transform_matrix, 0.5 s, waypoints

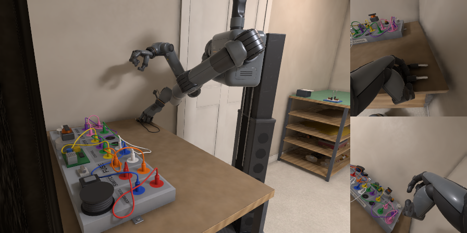R 529 -103 335, 38 40 -83, 61 57 55, 9, tips 17 29 108, 26 64 109, 6 44 75, -13 40 67. L 478 -239 -2, 22 -36 -91, -71 -70 11, 9, tips 18 -29 107, 26 -64 108, 6 -44 75, -13 -40 67. Base. Camera 498 1038 408, -15 -95 -28, -99 15 4
right matrix: -0.695 0.610 0.381 0.529 0.719 0.569 0.399 -0.103 0.026 0.551 -0.834 0.335; gripper: 0.009; thumb: 0.017 0.029 0.108; index: 0.026 0.064 0.109; middle: 0.006 0.044 0.075; ring: -0.013 0.040 0.067
left matrix: 0.668 -0.711 0.220 0.478 -0.621 -0.695 -0.362 -0.239 0.411 0.105 -0.906 -0.002; gripper: 0.009; thumb: 0.018 -0.029 0.107; index: 0.026 -0.064 0.108; middle: 0.006 -0.044 0.075; ring: -0.013 -0.040 0.067
base: 0.000 0.000 0.000

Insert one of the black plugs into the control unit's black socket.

right matrix: -0.695 0.610 0.381 0.530 0.719 0.569 0.399 -0.103 0.027 0.551 -0.834 0.334; index: 0.025 0.064 0.109
left matrix: 0.669 -0.711 0.218 0.478 -0.620 -0.695 -0.364 -0.239 0.410 0.108 -0.906 -0.004; gripper: 0.003; thumb: 0.018 -0.033 0.107; index: 0.025 -0.059 0.109
